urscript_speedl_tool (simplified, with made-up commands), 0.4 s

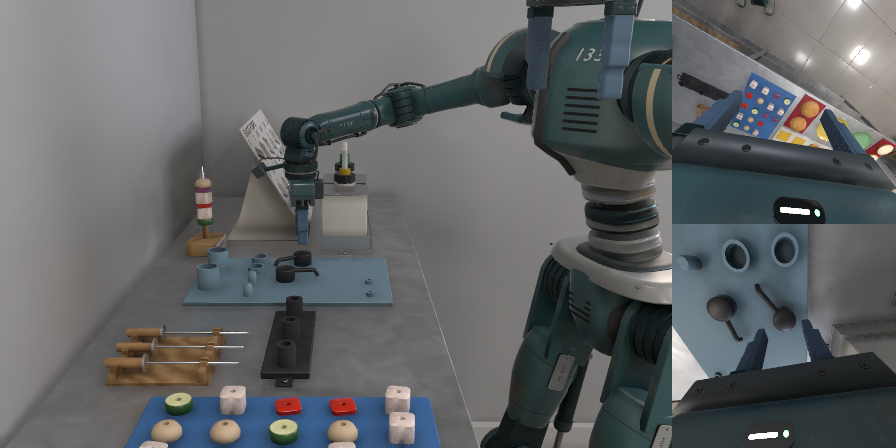R -72 397 1330, 0 100 1, -12 -1 99, 49. L 234 47 684, 0 100 0, 28 0 -96, 110. Base. Camera 1341, 0 27 96, 100 0 0

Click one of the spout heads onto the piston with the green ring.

right: speedl(in_tool([0.001, 0.000, 0.079, -0.01, 0.01, 0.03]), a=5)
right: rq_move(142)
left: speedl(in_tool([0.000, 0.000, 0.000, 0.00, 0.00, 0.00]), a=5)
left: rq_move(0)
set_base([0.000, 0.000, 0.000])
